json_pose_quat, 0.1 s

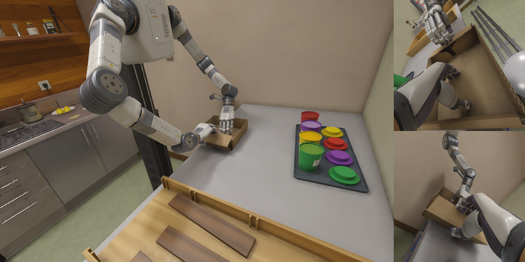R 335 -117 62, 12 60 -79, 16 78 61, 49, tips 15 14 125, 21 77 125, 4 78 126, -12 78 121, -28 80 110. L 383 44 16, 1 0 -100, -2 100 0, 78, tips 16 1 125, 21 -92 125, 4 -93 124, -13 -94 121, -27 -94 107. Base. Camera 609 -816 512, -37 80 -48, 93 36 -13
{"right": {"position": [0.335, -0.117, 0.062], "rotation": [0.032, 0.095, 0.942, 0.320], "gripper": 0.049, "thumb": [0.015, 0.014, 0.125], "index": [0.021, 0.077, 0.125], "middle": [0.004, 0.078, 0.126], "ring": [-0.012, 0.078, 0.121], "little": [-0.028, 0.080, 0.110]}, "left": {"position": [0.383, 0.044, 0.016], "rotation": [0.004, -0.008, 1.000, -0.002], "gripper": 0.078, "thumb": [0.016, 0.001, 0.125], "index": [0.021, -0.092, 0.125], "middle": [0.004, -0.093, 0.124], "ring": [-0.013, -0.094, 0.121], "little": [-0.027, -0.094, 0.107]}, "base": [0.000, 0.000, 0.000]}

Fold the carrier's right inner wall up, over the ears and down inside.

{"right": {"position": [0.338, -0.115, 0.061], "rotation": [0.030, 0.095, 0.942, 0.320], "gripper": 0.045, "thumb": [0.015, 0.017, 0.124], "index": [0.021, 0.078, 0.125], "middle": [0.005, 0.079, 0.126], "ring": [-0.012, 0.077, 0.121]}, "left": {"position": [0.381, 0.051, -0.004], "rotation": [0.000, -0.006, 1.000, 0.003], "gripper": 0.076, "thumb": [0.015, -0.001, 0.125], "middle": [0.004, -0.092, 0.126], "little": [-0.028, -0.095, 0.107]}}
